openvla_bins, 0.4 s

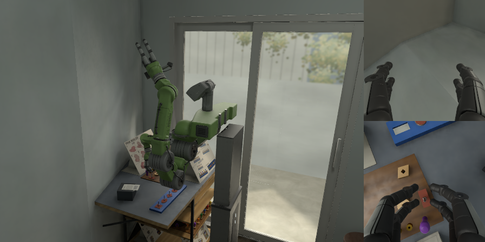R -228 390 2252, 24 97 -2, -75 17 -63, 22, tips 18 -19 147, 18 19 147, -18 19 147, -18 -19 147. L -179 -327 1366, -46 -82 34, 7 35 93, 126, tips 18 74 147, 18 -74 147, -18 -74 147, -18 74 147. Base. Camera 1099, 2 -96 -28

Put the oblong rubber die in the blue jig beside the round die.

127 138 131 128 128 128 45 128 128 128 128 128 128 128 128 128 128 128 128 128 128 128 128 128 128 255 128 128 128 128 128 128 128 128 128 128 128 128 128 128 128
